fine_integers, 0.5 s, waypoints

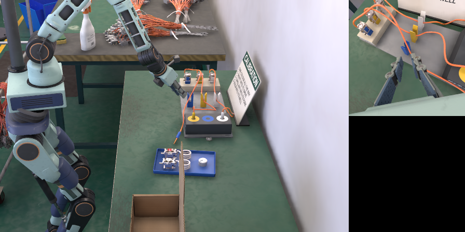R 586 -35 901, 55 29 -78, 48 -88 1, 24. Base. Camera 90 -1841 1887, 22 83 -51, 97 -24 2
58616,-3530,90126,-27423,-7029,-9571,2416,0,0,0

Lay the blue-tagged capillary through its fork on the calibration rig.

58086,-7658,89162,-24251,-10692,-10358,2417,11,3,1
